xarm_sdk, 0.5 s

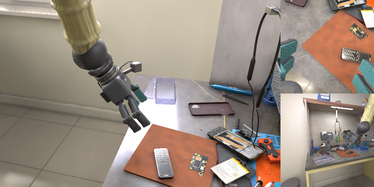R 539 -414 99, 27 -49 -83, -85 -52 3, 112. Camera -14 -713 563, 74 41 -53, 48 -88 0
arm.set_servo_cartesian([539.4, -414.5, 99.4, 178.1, -34.3, -57.5])
arm.set_gripper_position(850)

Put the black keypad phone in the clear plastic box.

arm.set_servo_cartesian([487.6, -497.2, 66.6, 179.2, -11.2, -56.8])
